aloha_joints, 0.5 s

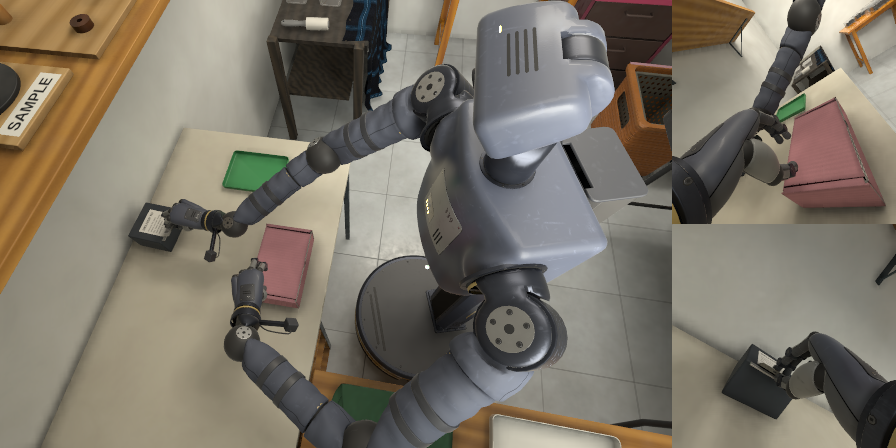R joints 48 13 -61 42 -49 -45 110, 789 -235 92, 67 -24 -71, 66 -25 71, 0, tips 15 40 123, 25 52 126, 6 53 124, -10 40 62, -21 39 55. L joints 53 29 -70 79 115 -47 -71, 518 -20 132, 0 -42 -91, 1 91 -42, 36, tips 15 -21 124, 24 -72 125, 7 -73 125, -10 -40 66, -21 -39 60. Torso joints 764. Base. Camera 323 280 1031, -1 -43 -90, -99 12 -4
[0.920, 0.505, -1.230, 1.387, 2.013, -0.822, -1.237, 0.38, 0.015, -0.021, 0.124, 0.024, -0.072, 0.125, 0.007, -0.073, 0.125, -0.010, -0.040, 0.066, -0.021, -0.039, 0.060, 0.834, 0.229, -1.061, 0.726, -0.850, -0.786, 1.925, 0.00, 0.015, 0.040, 0.123, 0.025, 0.052, 0.126, 0.006, 0.053, 0.124, -0.010, 0.040, 0.062, -0.021, 0.039, 0.055, 0.764, 0.000, 0.000, 0.000]

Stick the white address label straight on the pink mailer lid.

[0.919, 0.505, -1.230, 1.386, 2.013, -0.822, -1.237, 0.38, 0.015, -0.022, 0.125, 0.024, -0.073, 0.126, 0.007, -0.073, 0.125, -0.010, -0.041, 0.066, -0.021, -0.039, 0.060, 0.875, 0.274, -1.061, 0.818, -0.733, -0.802, 1.804, 0.00, 0.016, 0.049, 0.120, 0.022, 0.045, 0.123, 0.005, 0.049, 0.123, -0.010, 0.041, 0.057, -0.021, 0.040, 0.052, 0.764, 0.000, 0.000, 0.000]
